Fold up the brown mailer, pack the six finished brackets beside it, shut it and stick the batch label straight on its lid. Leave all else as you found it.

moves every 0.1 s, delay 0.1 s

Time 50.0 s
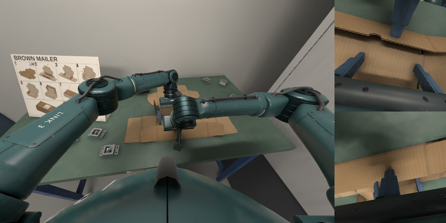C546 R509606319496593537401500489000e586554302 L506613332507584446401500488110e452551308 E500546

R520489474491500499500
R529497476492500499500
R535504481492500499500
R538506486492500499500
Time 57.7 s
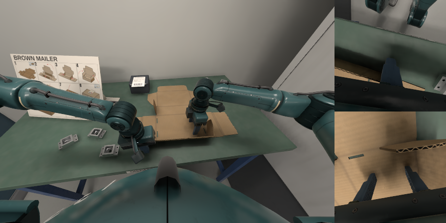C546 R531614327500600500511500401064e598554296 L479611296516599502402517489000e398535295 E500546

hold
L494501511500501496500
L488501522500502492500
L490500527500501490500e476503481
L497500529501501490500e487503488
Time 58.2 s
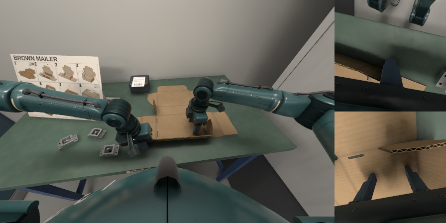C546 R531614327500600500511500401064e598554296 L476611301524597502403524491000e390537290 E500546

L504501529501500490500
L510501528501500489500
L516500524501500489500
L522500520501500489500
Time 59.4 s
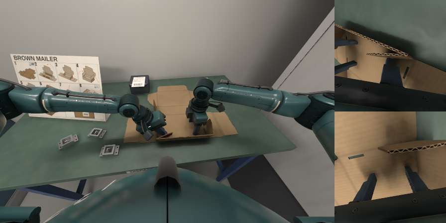C546 R531614327500600500511500401064e598554296 L500611313553585505416553492000e399544297 E500546

L492490512498500505500
L485478522496500508500
L482468520495501510500
L480465514495501511540
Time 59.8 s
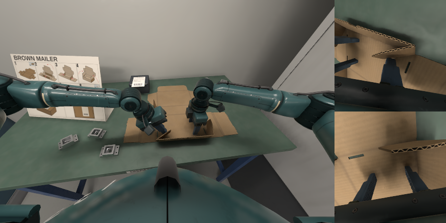C546 R531614327500600500511500401064e598554296 L495604318545589502411545491000e399537297 E500546

L481466515496501511540e504474500
L482469520495502511540
L486479529495502511537
L489490539495501511500
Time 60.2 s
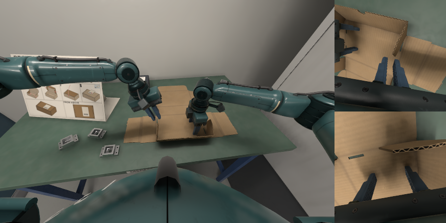C546 R531614327500600500511500401064e598554296 L487590326530595495405529490023e403529298 E500546

L492498544495501511500
L493501544495501510500
L494505543496500510500e539500514
L495509543497500510500e545502514
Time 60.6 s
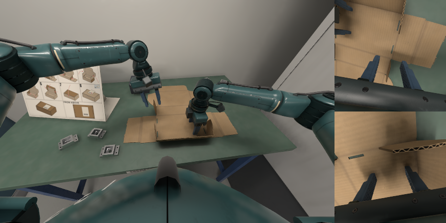C546 R531614327500600500511500401064e598554296 L483589344515598487401513490046e419529305 E500546

L497509539497501509500
L498509531498501508500
L498507518499500505500
hold
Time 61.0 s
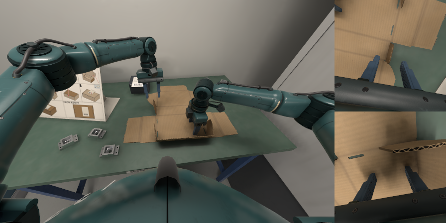C546 R531614327500600500511500401064e598554296 L482592359502598482400500491046e435532309 E500546

hold
hold
hold
hold
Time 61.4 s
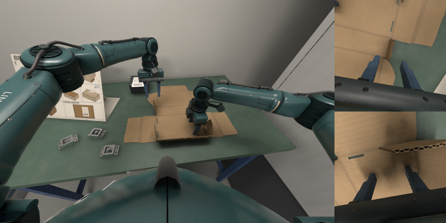C546 R531614327500600500511500401064e598554296 L481592359502599483400500491046e435532309 E500546

L500502502
L500503502
hold
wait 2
L502517501
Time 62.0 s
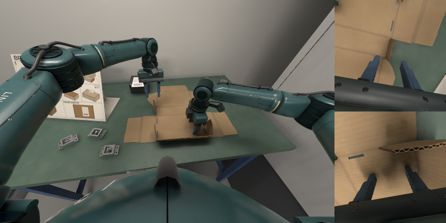C546 R531614327500600500511500401064e598554296 L481592359502599483400500491046e435532309 E500546

L503532501
L503532501
L503523501500500500496
L503513500
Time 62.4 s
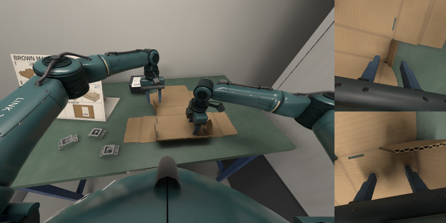C546 R531614327500600500511500401064e598554296 L483604359502598483400500491044e436538309 E500546

L502505501500500500496
L502501502
L502501502500500500496
L502501501
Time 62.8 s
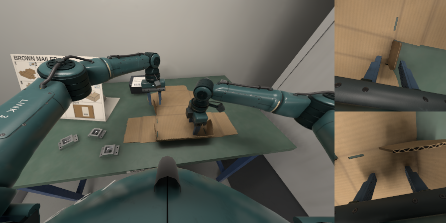C546 R531614327500600500511500401064e598554296 L483605359502599483400500491036e437539309 E500546

L501501501500500500496
hold
L500501502499500500496
hold
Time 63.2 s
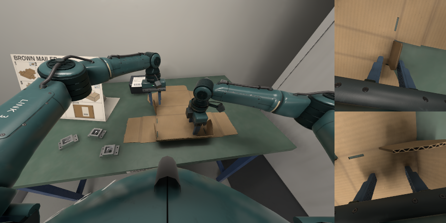C546 R531614327500600500511500401064e598554296 L484605359502599483400500491028e437539309 E500546

L500502501500500500496
hold
L500501501500500500496
hold
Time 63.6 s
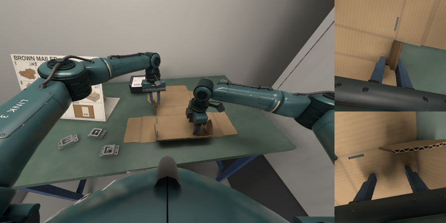C546 R531614327500600500511500401064e598554296 L484605358502599483400500491020e437539309 E500546

L500501502500500500496
L500502502
L500502501499500500496
hold
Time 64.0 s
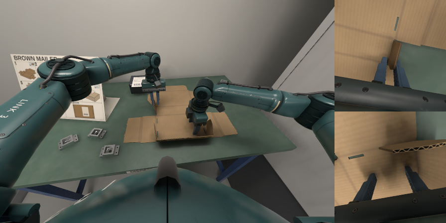C546 R531614327500600500511500401064e598554296 L483605359502599483400500491012e437539309 E500546

L501501501500500500497
hold
L500501502500500500497
hold
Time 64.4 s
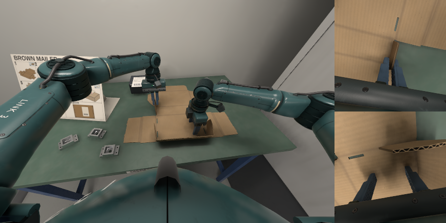C546 R531614327500600500511500401064e598554296 L484605359502599483400500491003e437539309 E500546

hold
hold
L501497495
L501493489e489487499
L502491485501500500500e485485498
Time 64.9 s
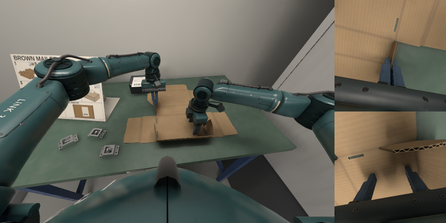C546 R531614327500600500512500401064e598554296 L483604356502599484400500491003e434536309 E500546

L503491485504500501500
L503493486509500501500
R501514501 L503495487514500501500
L504496487516500501500
